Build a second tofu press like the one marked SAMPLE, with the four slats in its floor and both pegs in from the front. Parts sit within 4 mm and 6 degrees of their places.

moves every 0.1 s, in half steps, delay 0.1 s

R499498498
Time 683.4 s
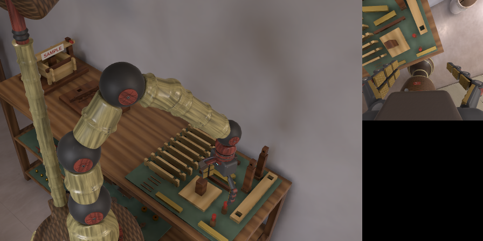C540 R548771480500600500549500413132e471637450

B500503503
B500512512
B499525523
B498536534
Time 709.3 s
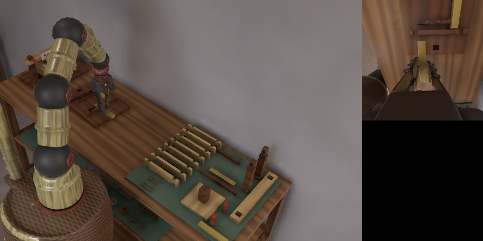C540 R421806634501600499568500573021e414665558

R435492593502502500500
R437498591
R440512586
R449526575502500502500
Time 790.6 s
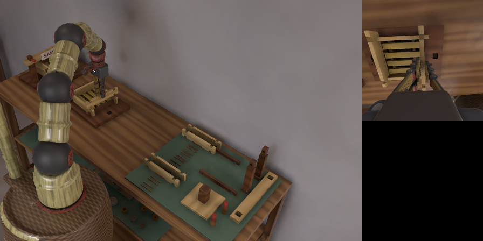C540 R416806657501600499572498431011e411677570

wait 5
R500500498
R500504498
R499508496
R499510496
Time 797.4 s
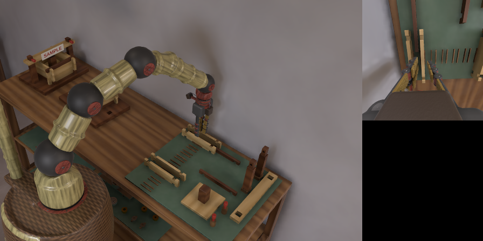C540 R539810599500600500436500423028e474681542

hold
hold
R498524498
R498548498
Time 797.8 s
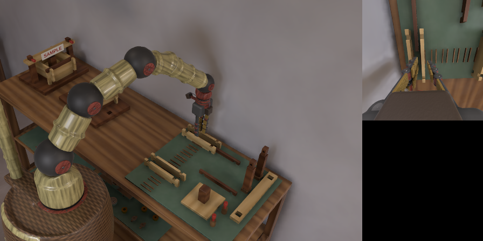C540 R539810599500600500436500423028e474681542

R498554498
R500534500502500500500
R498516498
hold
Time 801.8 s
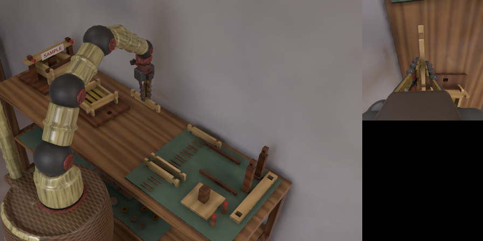C540 R469798647501600500433501426011e437674562

R412482556
R412482556502502502500
R413480558
R412482556
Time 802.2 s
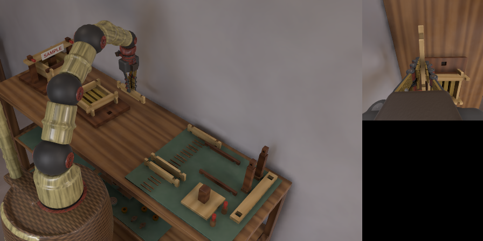C540 R450795660502600500432501427011e427677568

R410484556
R411486558502502500500
R413492558
R418508553
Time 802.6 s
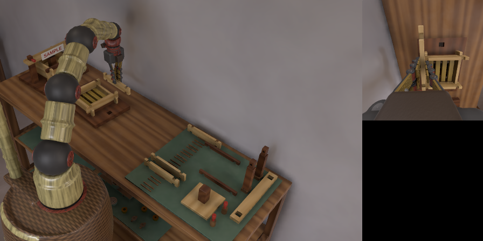C540 R431792673502600500431502428011e418682575

R429522545
R453534528
R477534513
R494522501
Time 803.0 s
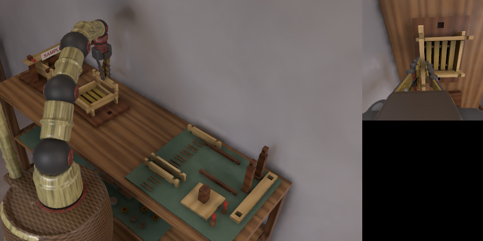C540 R416797684502600500431502428011e411693583

hold
hold
R499496496
hold
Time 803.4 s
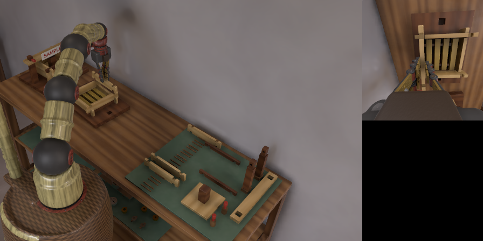C540 R415800684502600501431502428011e410695583

hold
hold
R501496496
hold
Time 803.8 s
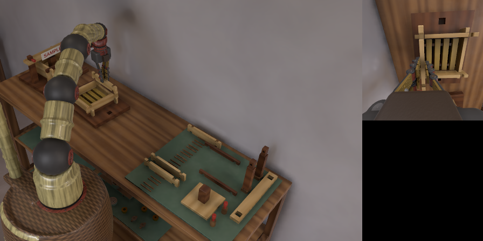C540 R415801684502600501431502428011e410695583

hold
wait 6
R499500496
R499506496
R499510496
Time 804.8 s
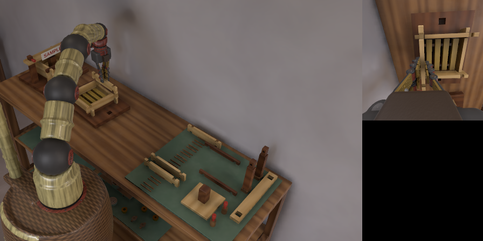C540 R415801684502600501431502428011e410695584

R500510498
R502510498
R501510496
R499510496
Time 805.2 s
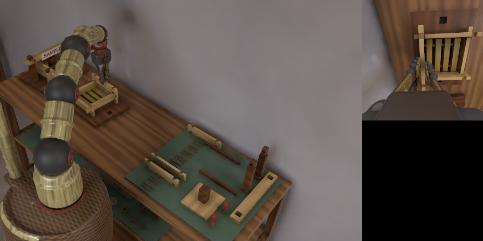C540 R415804684502600501431502428011e410697584

R499510494
R499508496
R501504496
hold
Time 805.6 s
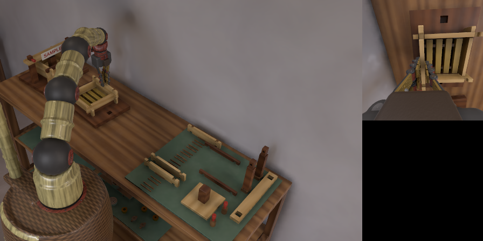C540 R415807684502600501431502428011e410699585

R501498496
hold
hold
R499498496500500500512
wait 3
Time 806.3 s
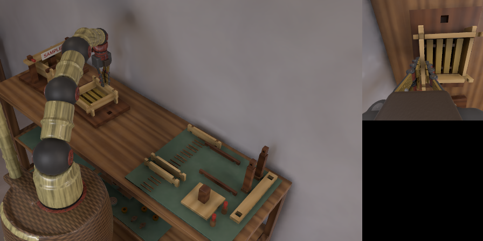C540 R415808684501600501431502428011e411699585

hold
hold
hold
hold
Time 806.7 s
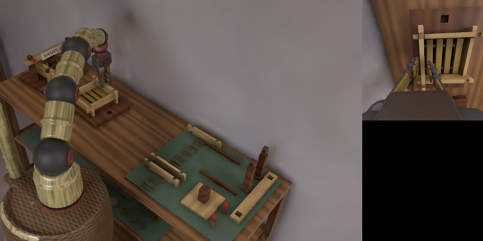C540 R415808684501600501431502428024e411699585

R503480494
R508452487
R522440465
R544454432
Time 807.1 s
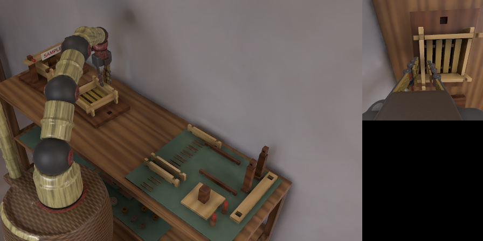C540 R416804683501600501431502428024e411696583

R561478408500500500504
R566490403
R566498403498498500500
R564502403
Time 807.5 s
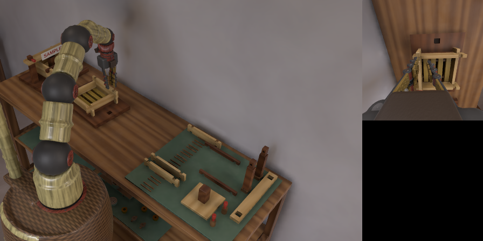C540 R427798666501600502431503428024e416679572

R562504403
R564502403498498500500
R564502403
R564502403
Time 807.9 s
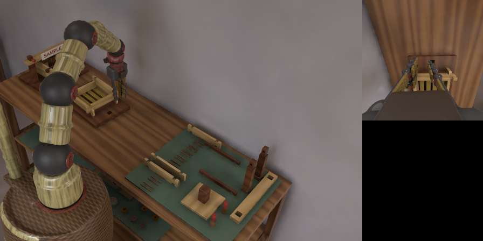C540 R441800646501600502432502427028e423669560

R564504403
R564502403498498498500
R564502403
R566502405498498500500
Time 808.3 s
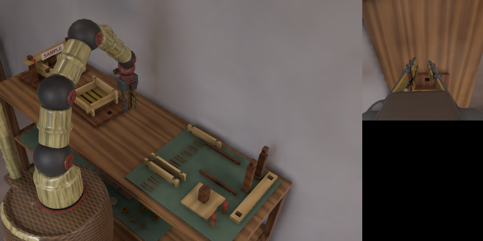C540 R455801626501600502433502426028e429662550

R566504403
R566502403498498500500
R564504403
R564504403498498498500
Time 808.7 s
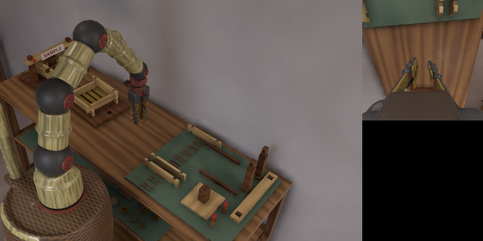C540 R469802605500600501434501425028e436657539

R564502403
R564502403
R566504403498498500500
R566504405
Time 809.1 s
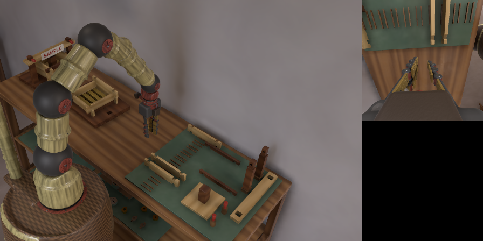C540 R483804585500600501434501424028e442655529

R565506405498498498500
R563510407
R556516418
R542524436
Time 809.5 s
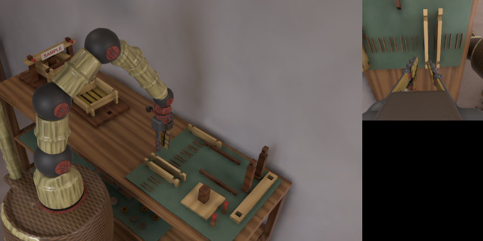C540 R497806565499600501436500424028e449654520

R527520462
R510508485
hold
R498498498
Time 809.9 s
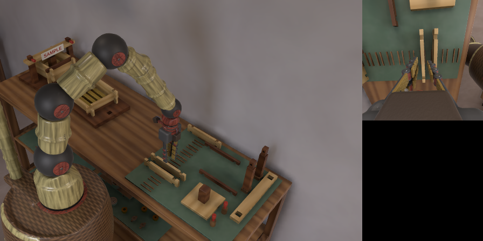C540 R503810556500600501436500424028e454656518

hold
R502512498
R503536496498498500500
R503550494
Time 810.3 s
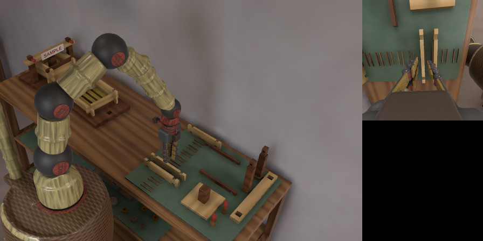C540 R503811556500600500436500424028e454657518

R504546498
R500528498
R498510496
hold
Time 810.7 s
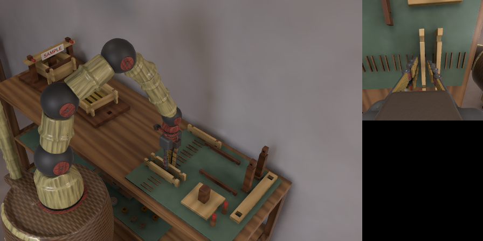C540 R504821555499600499436499423028e459663522

R498496498
R498498500500500500479
hold
hold
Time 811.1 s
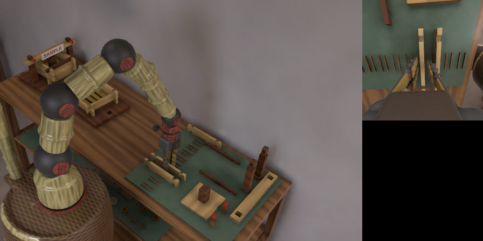C540 R504821555500600499436499423028e459663522

hold
hold
hold
hold
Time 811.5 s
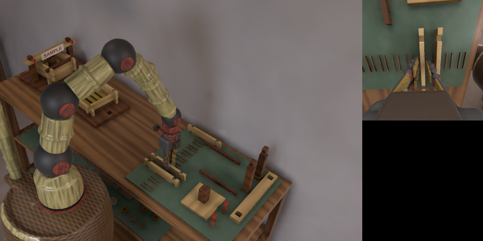C540 R504821555500600499436499423018e459663522

hold
hold
hold
hold
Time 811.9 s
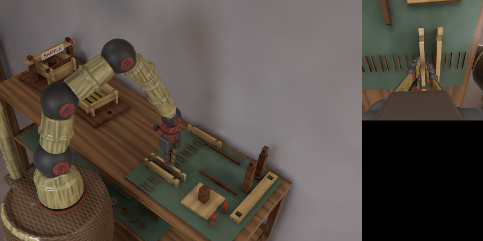C540 R504821555500600499436499423011e459663522

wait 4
R498496498
hold
hold
R496466502
R489438509
R463434529
R438448552
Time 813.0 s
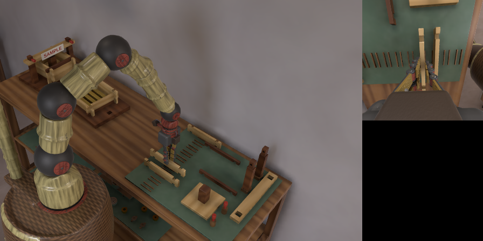C540 R502813557500600499436500423011e456659520

R424462566500502500500
R419472573
R416480571
R418482571
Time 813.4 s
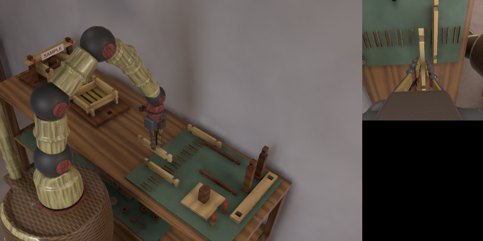C540 R486806571501600499435500424011e444654523

R418482571502502504500
R418482571
R418484571500502502500
R418484571500502502500
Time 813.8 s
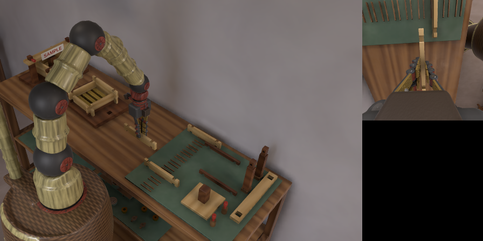C540 R468803586500600499435499424011e435652529

R418484571
R418484571502502502500
R418482571
R418482571
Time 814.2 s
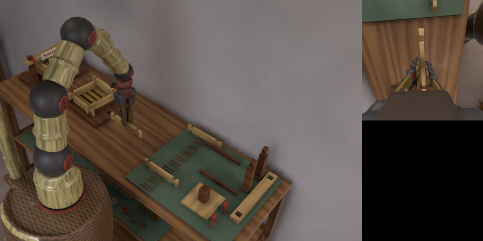C540 R451800602501600498434499425011e427653535

R418484569501502504500
R420484571
R420484571
R418484571502502502500
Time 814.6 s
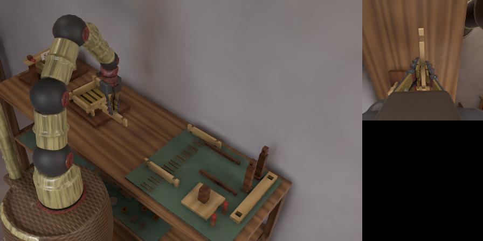C540 R434797617500600498433498426011e420655543

R416482571
R418482569500502502500
R418482569
R420484571502502502500
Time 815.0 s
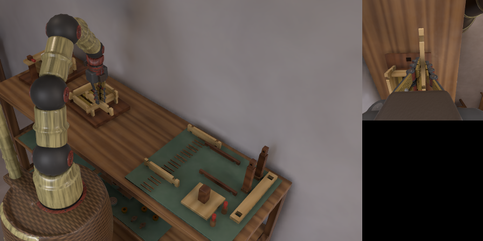C540 R416794633500600498432498427011e412659551

R420486571502502502500
R420492569
R424506564
R432522555502502502500
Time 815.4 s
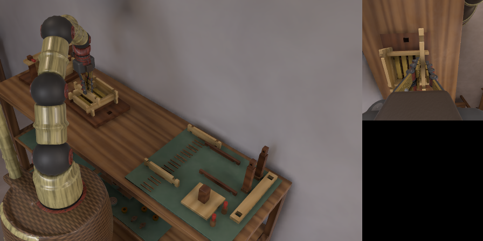C540 R398792648499600498431498428011e404665560

R456534536
R478538517
R494522503
R500504498
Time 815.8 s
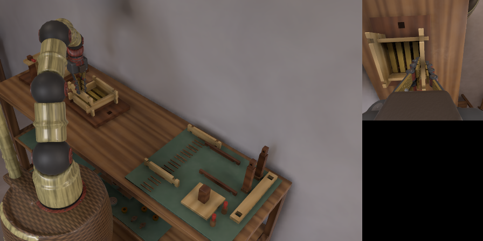C540 R390800656499600498431498428011e399674567

hold
hold
hold
hold
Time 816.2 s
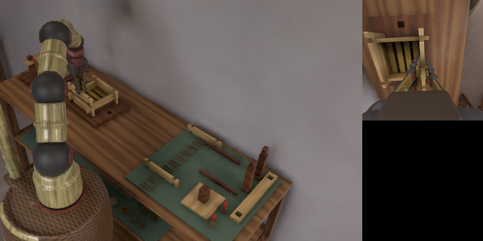C540 R390800656499600499431498428011e399674568

hold
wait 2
R501500496
R503506496
R501510496
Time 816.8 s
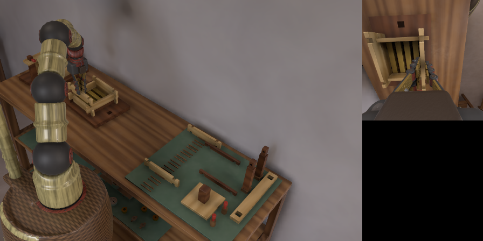C540 R390801656499600499431498428011e399674568

R501510496
R499510496
R499512496
R500512498
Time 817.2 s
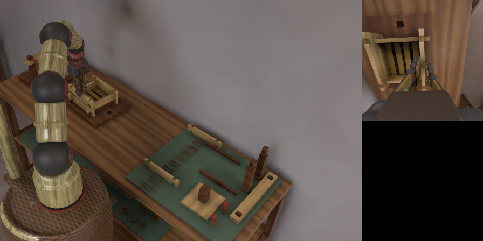C540 R390804656499600498431498428011e399676569

R502510498
R502506498
R500502498
R499500496
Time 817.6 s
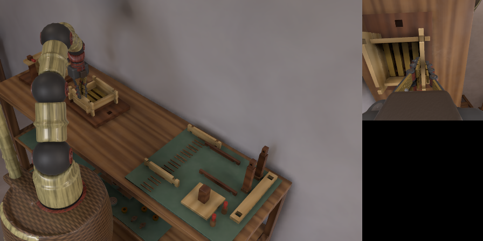C540 R390807656499600498431498428011e399678570

hold
hold
R500496498500500500512
hold
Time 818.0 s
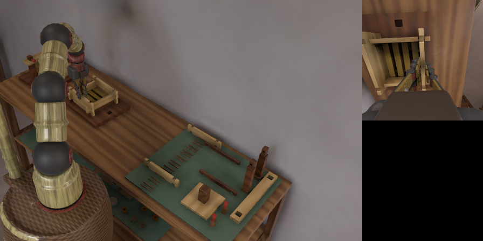C540 R390807656499600498431498428011e399678570

hold
R501496496
hold
hold
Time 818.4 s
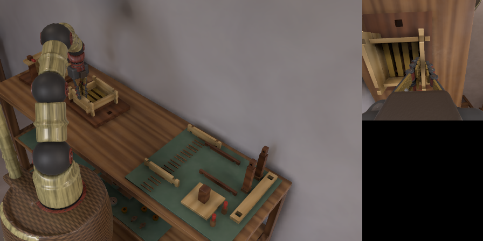C540 R390808656499600498431498428016e399678570

hold
hold
R503480494
R509452489
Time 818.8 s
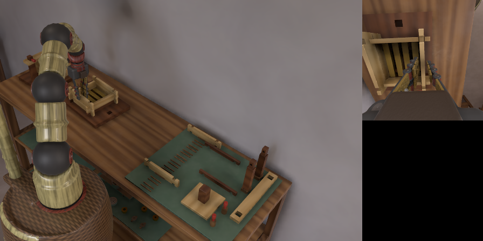C540 R390807656499600498431498428024e399678570

R526442470
R553456443
R573478422500498500504
R580490417
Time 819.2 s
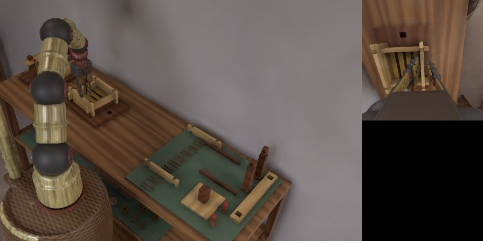C540 R398798647499600499431499428024e402669563

R580500417
R578504417
R576504418498498498500
R578504415
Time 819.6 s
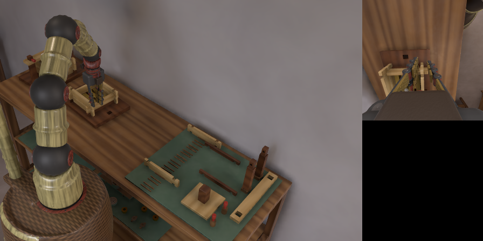C540 R415799630499600499431498427027e410661552

R578502417500498498500
R580502417
R580504417500498498500
R578504417
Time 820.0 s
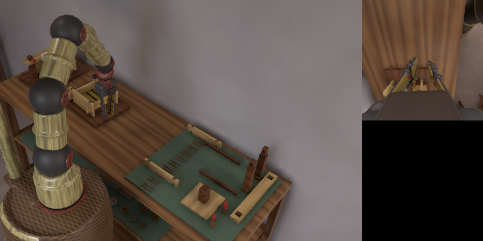C540 R432800612499600500432499426028e418655543

R578504417498498498500
R578504417
R580504417500498498500
R580502417500498498500
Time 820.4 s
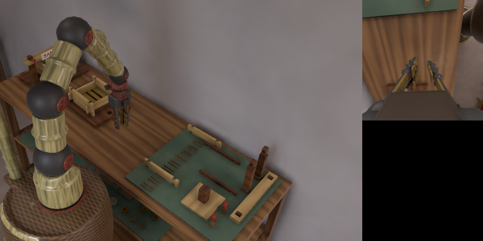C540 R449802595499600499433499425028e425652534

R578502415
R578504417500498498500
R580504417
R580504417
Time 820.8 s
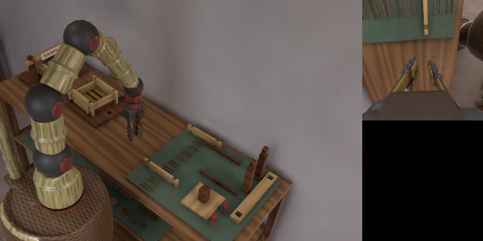C540 R466803577499600500435499424028e432650525

R580504417498498498500
R580506417
R578506417499498496500
R576510420
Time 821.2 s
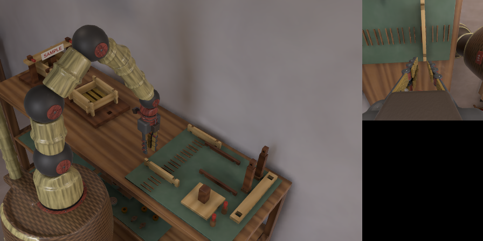C540 R483804560499600500435499424028e440650518

R568516429
R552524447
R532522468
hold
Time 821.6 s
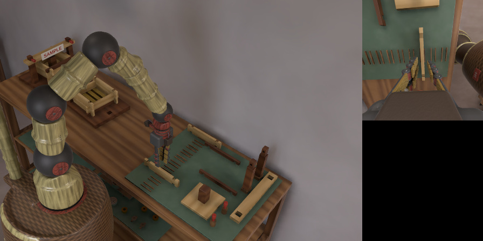C540 R496809547499600501436500424028e448652513

R502500498
hold
hold
R502524500498498500500
